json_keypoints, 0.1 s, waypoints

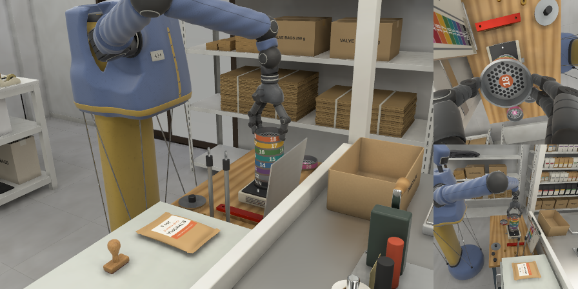R 721 -129 1022, 0 -1 -100, -96 26 0, 95, tips 0 -59 176, 15 59 178, -15 58 178. Base. Camera 1409 -1475 1556, -53 77 -36, 83 55 -4
{"arm": {"points": [721.0, -128.0, 1142.5, 776.7, -144.1, 1022.7, 665.7, -113.7, 1022.3], "thumb": [0.0, -59.5, 176.3], "index": [15.2, 58.5, 177.9], "middle": [-15.2, 57.6, 178.0]}, "base": [0.0, 0.0, 0.000]}

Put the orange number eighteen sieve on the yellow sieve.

{"arm": {"points": [719.7, -128.2, 1140.6, 778.7, -144.2, 1021.1, 662.0, -113.9, 1020.2], "thumb": [0.0, -62.5, 176.3], "index": [15.2, 62.1, 177.9], "middle": [-15.2, 61.2, 177.9]}, "base": [-0.7, -0.5, 0.000]}
